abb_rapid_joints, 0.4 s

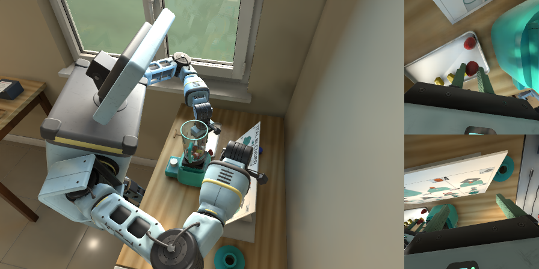R joints 128 44 -97 108 -78 90 -105, 470 -199 251, 1 1 -100, -20 -98 -1, 108. L joints 101 47 -98 122 74 -81 -157, 394 189 68, 1 0 -100, -80 -60 -1, 27. Torso joints 447. Base. Camera 337 -618 1005, 4 68 -74, 100 -5 1
T_ROB_R: MoveAbsJ [127.7,43.7,-97.4,107.6,-78.3,89.5,-105.2], vmax, fine, tool0;
T_ROB_R: g_MoveTo 107.7;
T_ROB_L: MoveAbsJ [100.7,47.3,-97.6,122.2,74.4,-80.5,-156.6], vmax, fine, tool0;
T_ROB_L: g_MoveTo 27.4;
Set_torso [447.5];
Set_base [0.0,0.0,0.0];

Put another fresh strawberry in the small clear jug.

T_ROB_L: MoveAbsJ [110.7,47.6,-90.5,125.7,88.2,-89.3,-145.9], vmax, fine, tool0;
T_ROB_L: g_MoveTo 25.1;
Set_base [0.1,0.0,0.0];
